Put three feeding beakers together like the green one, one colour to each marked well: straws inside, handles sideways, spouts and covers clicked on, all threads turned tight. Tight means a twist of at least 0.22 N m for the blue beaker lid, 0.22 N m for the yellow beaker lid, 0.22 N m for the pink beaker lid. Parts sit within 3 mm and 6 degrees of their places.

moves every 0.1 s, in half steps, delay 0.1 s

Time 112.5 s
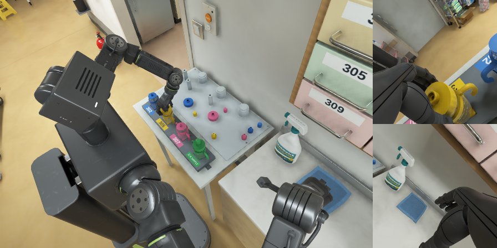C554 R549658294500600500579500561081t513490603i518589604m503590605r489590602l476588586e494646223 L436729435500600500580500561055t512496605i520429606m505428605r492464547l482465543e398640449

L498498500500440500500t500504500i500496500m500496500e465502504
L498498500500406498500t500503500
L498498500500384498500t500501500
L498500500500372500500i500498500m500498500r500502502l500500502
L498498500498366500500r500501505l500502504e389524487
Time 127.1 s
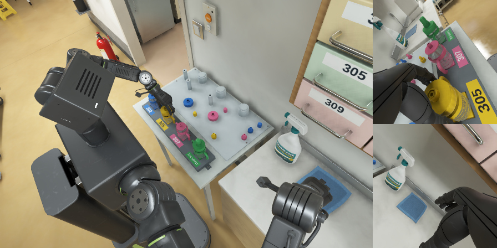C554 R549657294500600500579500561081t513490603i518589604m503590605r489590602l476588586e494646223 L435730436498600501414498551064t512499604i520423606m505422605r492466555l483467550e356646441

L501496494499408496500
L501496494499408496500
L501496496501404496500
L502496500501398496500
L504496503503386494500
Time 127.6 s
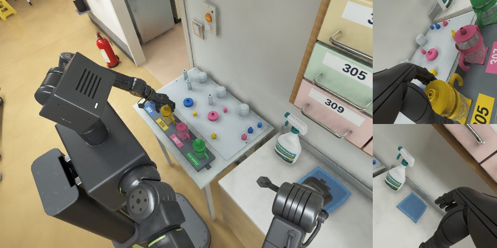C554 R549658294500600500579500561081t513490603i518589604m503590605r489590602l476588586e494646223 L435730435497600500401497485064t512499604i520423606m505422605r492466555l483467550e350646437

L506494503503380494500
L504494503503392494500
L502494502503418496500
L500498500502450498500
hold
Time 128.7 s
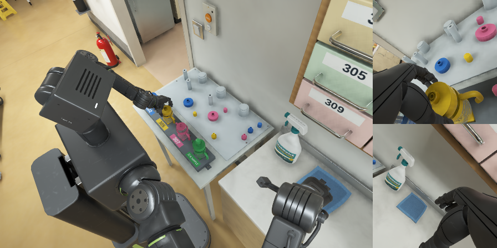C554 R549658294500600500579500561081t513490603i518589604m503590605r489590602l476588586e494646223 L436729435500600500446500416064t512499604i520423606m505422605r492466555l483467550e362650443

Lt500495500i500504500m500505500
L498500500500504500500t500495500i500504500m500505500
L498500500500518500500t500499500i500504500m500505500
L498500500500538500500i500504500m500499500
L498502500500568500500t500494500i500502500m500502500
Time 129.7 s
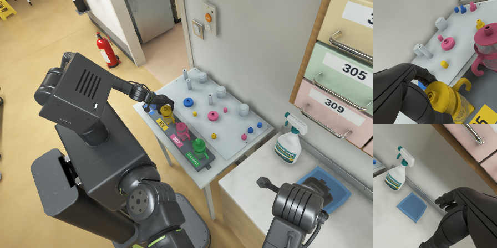C554 R549658294500600501579500561081t513490603i518589604m503590605r489590602l476588586e494646223 L436730435498600500406498465050t513492605i520429606m505428605r492466553l482467548e351647438

L499498504501590496500i498518497r499500498l500500498
L499500506501592496500r499500498
L501500504500598498500
L502500502498606498500r500499498l500499498
L502500500498614498500e569498536
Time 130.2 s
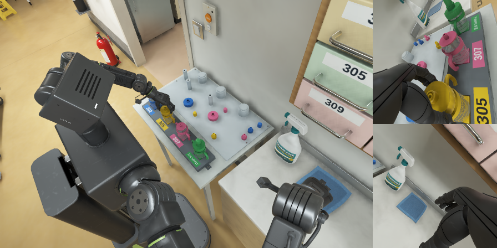C554 R549658294500600501579500561081t513490603i518589604m503590605r489590602l476588586e494646223 L435730435499600501405498530050t514492605i521429605m506428605r491467550l482467546e352646439

L502500498496614497500
L502498500496596497500r500499498l500499498
L502498500498576500500
L500500498498558500500
L498500498500548500500
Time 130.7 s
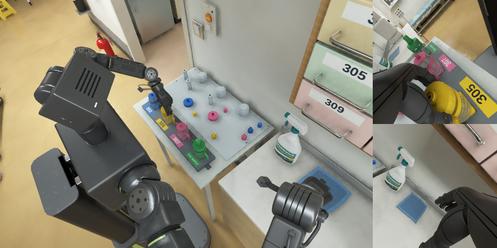C554 R550658294500600500579500561081t513490603i518589604m503590605r489590602l476588586e494646223 L436730436500600500447500585050t514492605i521430605m506429605r492465548l482465543e365646445

L498500498500544500500
L498500498500542500500
L500500498500542502500
L500500500500542502500
L500500500500542500500
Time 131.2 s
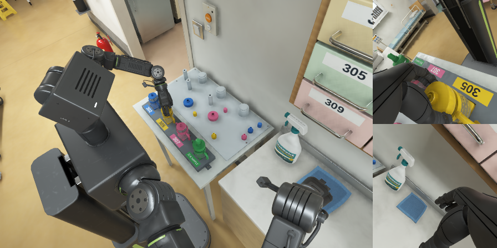C554 R549657294500600500579500561081t513490603i518589604m503590605r489590602l476588586e494646223 L436730435500600500476500597050t514492605i521430605m506429605r492465547l482465543e372647447

L498500498500542500500
L498500498500542500500
L498500498500542500500
L498500500500540500500
L498500500500540500500
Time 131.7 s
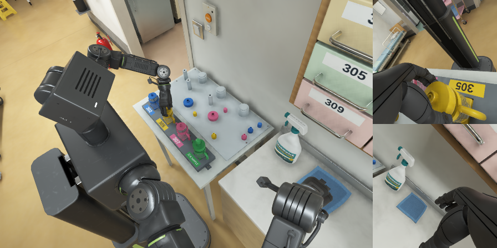C554 R549658294500600500579500561081t513490603i518589604m503590605r489590602l476588586e494646223 L436730435500600500506500600050t514492605i521430605m506429605r492465547l482465543e378648448

L498500498500540500500
L498500498500542500500e540496505
L500500498500542500500e542486505
L500500500500542500500
L500500500500540500500
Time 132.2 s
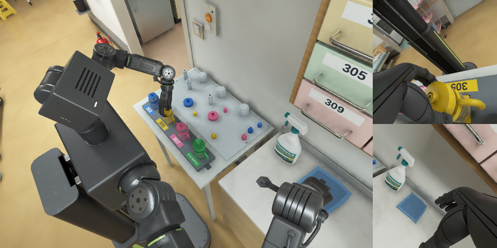C554 R549657294500600500579500561081t513490603i518589604m503590605r489590602l476588586e494646223 L436730435500600500534500594050t514492605i521430605m506429605r492465547l482465543e385648449

L498500500500540500500e538492502
L498502500500540500500t500466492i498517498r500499500e538482502
L498500500502542500500
L498500500502542500500e538486500
L500500500500542500500e536484500
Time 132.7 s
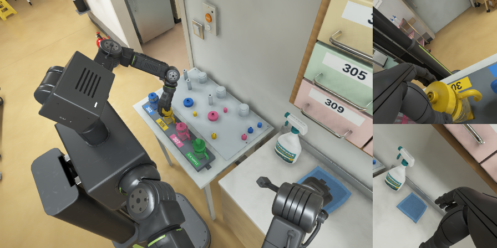C554 R549658294500600500579500561081t513490603i518589604m503590605r489590602l476588586e494646223 L436730435500600500559500581050t514492605i520430605m506429605r492464547l482465543e392645450

L500500500500542500500e539480498
L498500500500538500500
L498500500t497466492
hold
Lt494466492
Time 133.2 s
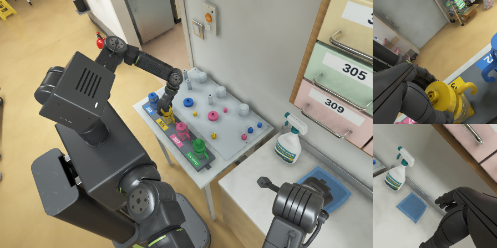C554 R550658294500600500579500561081t513490603i518589604m503590605r489590602l476588586e494646223 L436730435500600500578500562050t517492605i519429605m505429605r492464547l482465543e398642449

hold
hold
L498500500500500500500t493466491i500518498
hold
Lt492466491
hold
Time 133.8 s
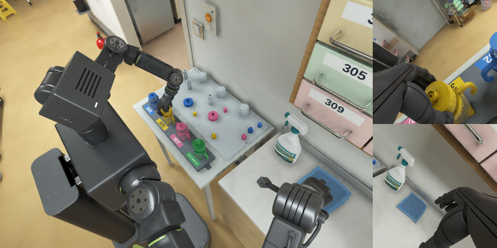C554 R549658294500600500579500561081t513490603i518589604m503590605r489590602l476588586e494646223 L436730435500600500578500562050t516492605i520429605m505429605r492464547l482465543e398642449

hold
Lt494476496i500512499m501512498
L498500500500502500500t498493500i500504500m500504500
Lt500501500i500499500m500499500
L498498500t500501500i500499500m500499500
L498484500500490500500t499501500i500498500m500498500e498488502
L500466502500474500500t499502500i500498500m500498500e480480501
L503436507500440500500t499507499i500494500m500494500r500500501l500500501e453470500
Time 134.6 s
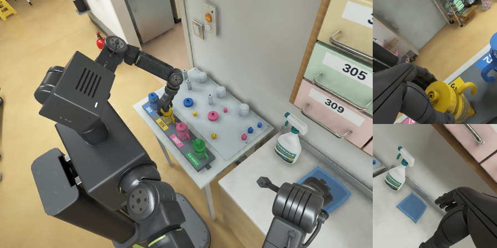C554 R550658294500600500579500561081t513490603i518589604m503590605r489590602l476588586e494646223 L436730435500600500578500563055t517495605i520427605m504427606r492464547l482465543e398642449

L508416512500410500500t498510499i500489500m501489500l500501503e427472500
L518426523500388500500t498513499i500486499m501485500r500502505l501503504e425478497
L527450533498376500500t498510499r500501503l501502504e432496496
L535476543498372500500i500496499m500495499r500502504l500500502e436504493
L539490547498370500500t499501500r500502503l500500501e434520493
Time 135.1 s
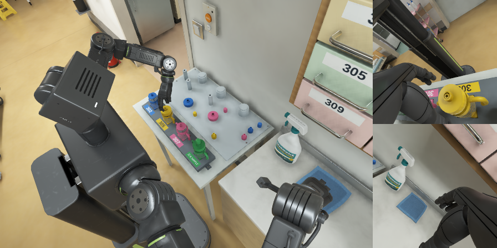C554 R549658294500600500579500561081t513490603i518589604m503590605r489590602l476588586e494646223 L439717438500600501529499596080t514508604i520412605m505412606r492466551l482467546e385637449

L540498549500370500500t499500500r500501503l500500501e433528491
L540498549500368498500
L538500549500368498500l500500501
L541498547500368498500r500499501l500500501
L541504547500368498500l500500501
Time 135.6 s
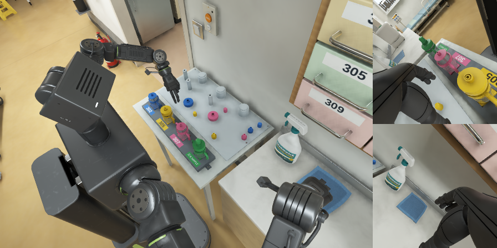C554 R549658294500600500579500561081t513490603i518589604m503590605r489590602l476588586e494646223 L447716448499600500442499581080t513509604i520411604m505411605r492467554l482467548e373641447

L541512547500372498500l501500501
Re502500502 L537536543501380496500r500500501l501500501e496506499
L534560538501392496500e520518503
L533580532501402496500l500500501e531538507
L533594530501406496500e541562507
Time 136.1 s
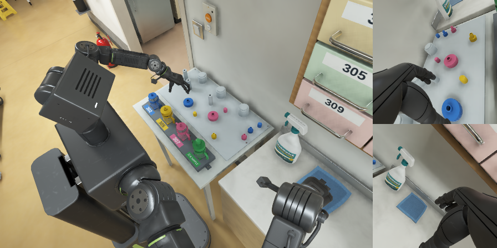C554 R549657294500600500579500561081t513490603i518589604m503590605r489590602l476588586e494646223 L455721458498600500400498507080t513509604i520411604m505411605r492466556l482467550e369642446

L533602530503406496500e544586501
Re500498498 L530594527503416494500e547586498
L523578522505432495500e545568498
L514552515505456497500e533546497
L507528507502476498500e517528497
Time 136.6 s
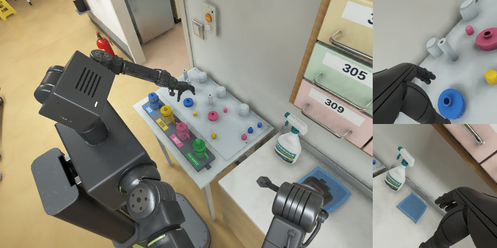C554 R549658294500600500579500561081t513490603i518589604m503590605r489590602l476588586e494646223 L461739464499600499414499448080t513509604i520411604m505411605r492466556l482467550e378655447

L504510501502490498500e507516497
Le502506498
hold
L498500500
L498504500t500494501i500506501m500504500
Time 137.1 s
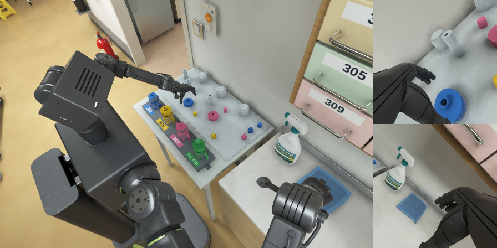C554 R549657294500600500579500561081t513490603i518589604m503590605r489590602l476588586e494646223 L462743465500600500420500439080t513509604i520411604m505411605r492466556l482467550e380658447

L498520500t500492501i500508501m500506500
L498538498
L496544497t500495500i500505500m500506500
L496540499t500496500i500504500m500506500
L498526500t500496500i500505500m500506500
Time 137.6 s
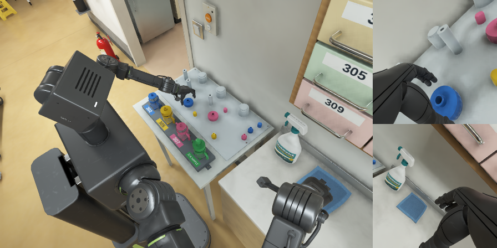C554 R549658294500600500579500561081t513490603i518589604m503590605r489590602l476588586e494646223 L462748465500600500420500440070t513501605i520420605m505418605r492466556l482467550e381661446

L498514500t500495500i500505500m500505500
Lt500495500i500505500m500505500
L498502500t500495500i500505500m500505500
Lt500496500i500505500m500505500
Lt500501500i500500499m500505500
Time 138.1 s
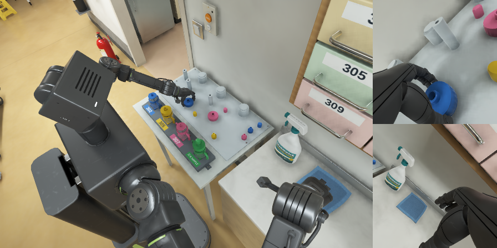C554 R549658294500600500579500561081t513490603i518589604m503590605r489590602l476588586e494646223 L462751465500600500420500440055t513495605i520427605m505426605r492466556l482467550e382663446

Lt500501500i500499500m500505500
Lt500494500i500502500m500501500r500500499
Lt500484499i499507500m500504499r500500498l500500498
Lt501476498i499511500m500507499r500500497
Lm500510498l501500498
Lt501478497i499513499m500512498r500500498l501500498
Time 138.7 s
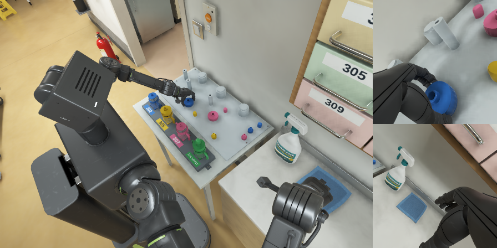C554 R549658294500600500579500561081t513490603i518589604m503590605r489590602l476588586e494646223 L462751465500600500420500440051t513493605i520428605m505429605r492466554l482467549e382663446

L498494500r500500498
L496484499r500500498l500500498
L482464499500494500500i499512499m500511498r500500498l500500498
L460442497500484500500
L430422496500472500500t502477497r500500498l500500498
L405410496500462500500
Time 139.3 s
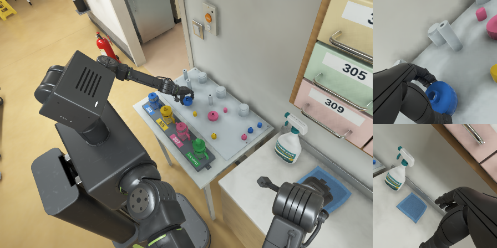C554 R550658294500600500579500561081t513490603i518589604m503590605r489590602l476588586e494646223 L460747465500600500422500437051t513493605i520429605m505430605r492466550l482467546e379661446

L389404495500454500500
L381404494500450500500r499499498l500499499
L379406494498450502500
L379408494498450502500
L381424494498450502500
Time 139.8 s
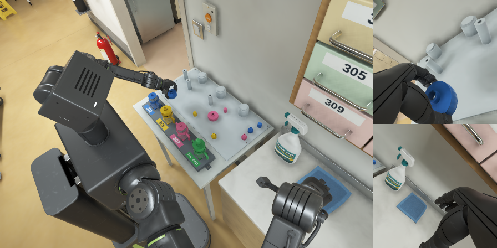C554 R549657294500600500579500561081t513490603i518589604m503590605r489590602l476588586e494646223 L439728464501600500445501417051t513493605i520429605m505430605r492466548l482466544e358650442

L381444494500450500500
L397468495500458500500
L423484497500468502500e455480468
L452494498500480502500
hold
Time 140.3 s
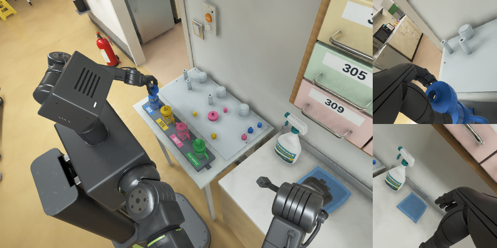C554 R549657294500600500579500561081t513490603i518589604m503590605r489590602l476588586e494646223 L417717463501600500473500404051t513493605i520429605m505430605r491466548l482466544e343640432

hold
hold
hold
L498504500
L498534500
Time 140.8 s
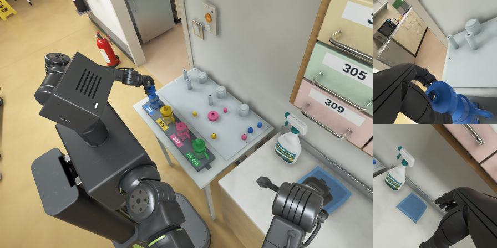C554 R549658294500600500579500561081t513490603i518589604m503590605r489590602l476588586e494646223 L415717463500600500477500403051t513493605i520429605m505430605r491466548l482466544e341640431

L496562497
L496564497
L496548497
L498526498
L498514500
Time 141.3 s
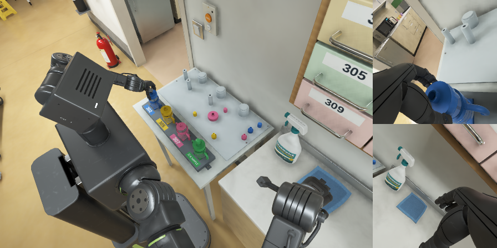C554 R549658294500600500579500561081t513490603i518589604m503590605r489590602l476588586e494646223 L414727463500600500477500403051t513493605i520429605m505430605r491466548l482466544e344643434

hold
hold
hold
hold
L498500500500518500500
L498500500500540500500
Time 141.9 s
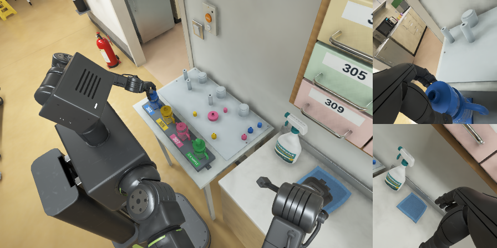C554 R549658294500600500579500561081t513490603i518589604m503590605r489590602l476588586e494646223 L414728463500600500477500403051t513493605i520429605m505430605r491466548l482466544e345643434

L498502500500576500500t501476496i499513499r500499499l500499499
L498502498498602500500
L498502498498604500500
L498502500500588498500
L498502502500572498500
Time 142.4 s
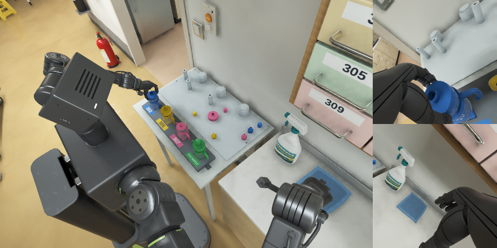C554 R549657294500600500579500561081t513490603i518589604m503590605r489590602l476588586e494646223 L414728463499600499429499429050t513492605i520429605m505429605r491465547l482465543e341639431

L498502500500564498500
L498502502500560498500
L498502502500558498500
L497502504500554498500
L498500502500552498500
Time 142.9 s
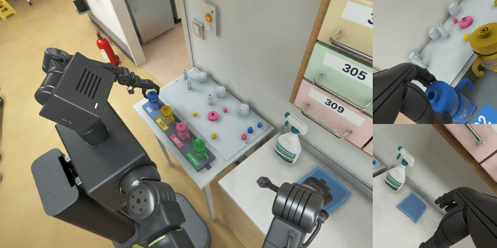C554 R549658294500600500579500561081t513490603i518589604m503590605r489590602l476588586e494646223 L414728463499600500406499467050t513492604i520429605m505429605r491465547l482465543e342635432

L500500502500552498500
L500502500500556498500
L500502500500576500500
L500502500500604500500
L500502498498626500500
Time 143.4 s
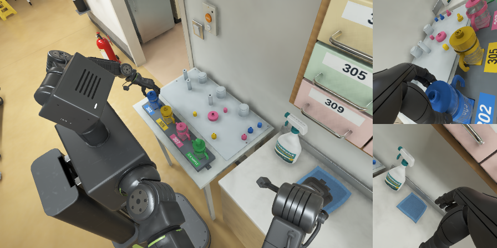C554 R549657294500600500579500561081t513490603i518589604m503590605r489590602l476588586e494646223 L414728463500600501400499508050t514492604i520429605m505429605r491465547l482465543e343639433

L500502500498638500500
L500502500498644500500
L500500500500642500500t499477497r500499500e586554543
L500500500500622500500
L500502500500594502500e572508532
